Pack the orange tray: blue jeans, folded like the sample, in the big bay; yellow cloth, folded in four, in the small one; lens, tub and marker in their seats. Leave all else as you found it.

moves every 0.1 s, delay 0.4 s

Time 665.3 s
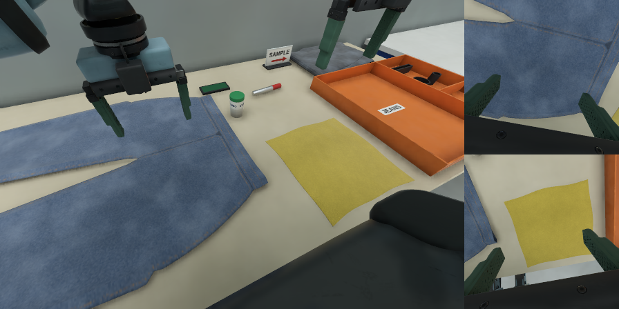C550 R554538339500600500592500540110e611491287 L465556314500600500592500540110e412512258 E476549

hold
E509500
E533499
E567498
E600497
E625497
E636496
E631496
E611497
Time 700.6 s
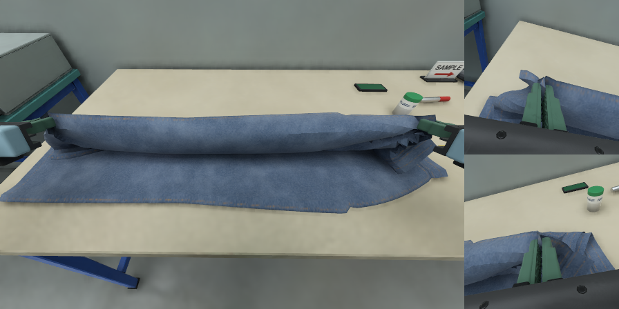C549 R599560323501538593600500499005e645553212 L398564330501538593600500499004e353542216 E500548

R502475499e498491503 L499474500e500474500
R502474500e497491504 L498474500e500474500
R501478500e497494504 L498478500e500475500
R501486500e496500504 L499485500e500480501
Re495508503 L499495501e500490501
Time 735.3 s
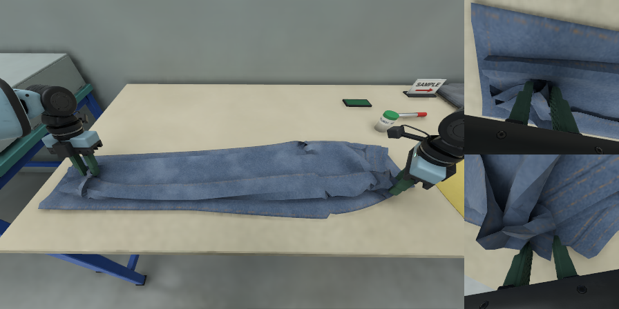C549 R610609313500600500563500577027e638528247 L394612328500596474600500500024e377532272 E500548

hold
hold
hold
L500500500500500500503
hold
hold
L500500500500500500497
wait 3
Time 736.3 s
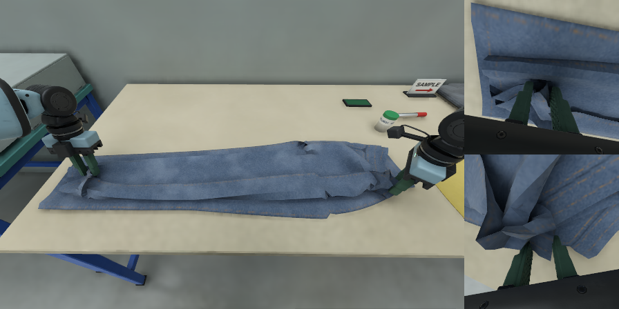C549 R610609313500600500563500578027e638528247 L394612328500596474600500500024e377532272 E500548

hold
hold
L500500500500500500503
hold
L500500500500500500497
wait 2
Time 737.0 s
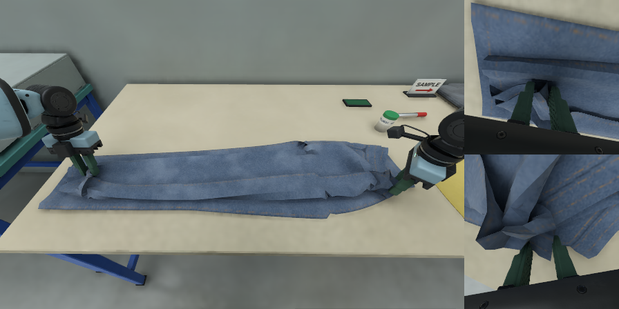C549 R610609313500600500563500578027e638528247 L394612328500596474600500500024e377532272 E500548

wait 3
L500500500500500500503
hold
hold
L500500500500500500497
hold
L500500500500500500490
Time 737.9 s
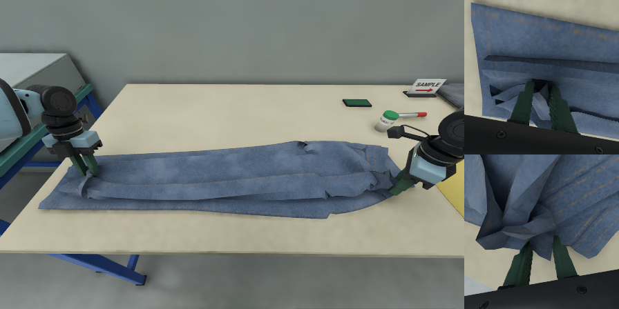C549 R610609313500600500563500578027e638528247 L394612328500596474600500500025e377532272 E500548

hold
L500500500500500500510
hold
hold
hold
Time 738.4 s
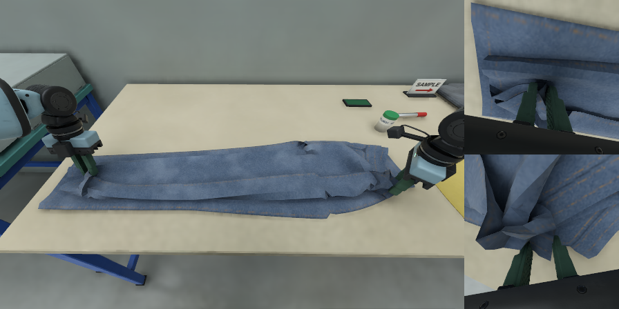C549 R610609313500600500563500578027e638528247 L394612328500596474600500500014e377533272 E500548

hold
hold
hold
R500500500500500500490 L500500500500500500492
hold
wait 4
